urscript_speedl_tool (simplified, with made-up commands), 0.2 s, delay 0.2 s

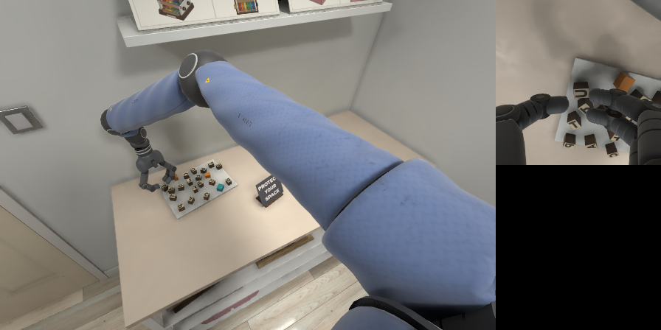R -376 760 645, 16 98 -10, 66 -3 75, 24, tips 0 -24 158, 15 23 160, -15 22 160. Camera 811, 0 70 71, 100 0 0

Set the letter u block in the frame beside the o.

speedl(in_tool([-0.001, 0.008, 0.034, 0.00, 0.00, 0.00]), a=5)
rq_move(214)
set_thumb([0.000, 0.000, 0.000])
set_index([0.000, 0.000, 0.000])
set_middle([0.000, 0.000, 0.000])
